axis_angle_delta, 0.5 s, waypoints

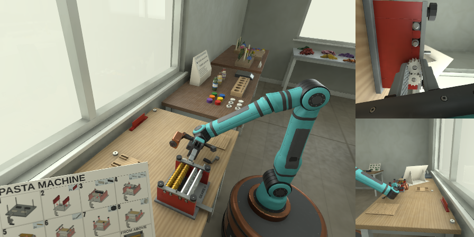R 509 384 80, -9 100 -3, -26 0 96, 23. Base. Camera 301 1057 740, 33 -78 -53, -91 -42 6

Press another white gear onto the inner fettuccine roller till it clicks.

position: 0.2 1.4 0.1; rotation: 0.38 0.02 -0.92 0.4; gripper: 0.0
base: 0.0 0.0 0.0
